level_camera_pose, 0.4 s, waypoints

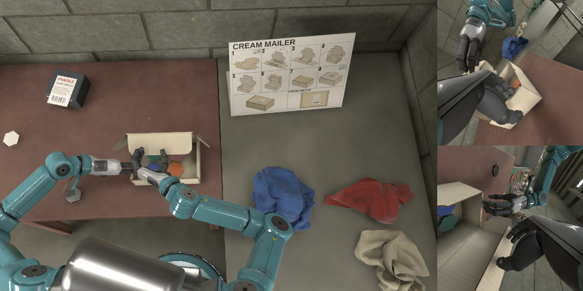R -209 1179 375, -4 37 93, -100 -4 -2, 48, tips 15 16 124, 21 79 125, 4 78 126. L -326 1295 351, 23 95 21, -97 24 -3, 42, tips 15 -18 124, 21 -75 125, 4 -75 125. Base. Camera 1384, 0 95 32, 100 0 0
R448795344496537593400496498048t500500500i500500500m500500500 L419824338523595521403524497042t500500500i500500500m500500500 B500500500

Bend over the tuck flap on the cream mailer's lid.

R448785344497537593400496498048t501501500i501501500 L418826338520596520402521497043i500498500m500501500
